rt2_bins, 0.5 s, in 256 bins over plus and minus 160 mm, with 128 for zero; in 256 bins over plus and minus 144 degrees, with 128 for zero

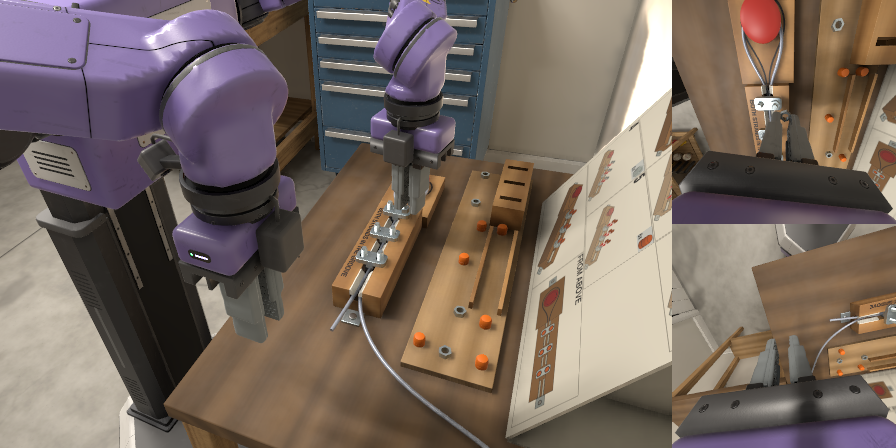R 418 -277 143, -1 0 -100, 1 100 0, 18. L 459 31 78, 1 0 -100, 99 -17 1, 12. Base. Camera 623 -520 472, -36 71 -60, 91 42 -5

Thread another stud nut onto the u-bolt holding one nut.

0 128 128 128 128 128 128 207 112 127 129 128 128 127 255 128 128 128
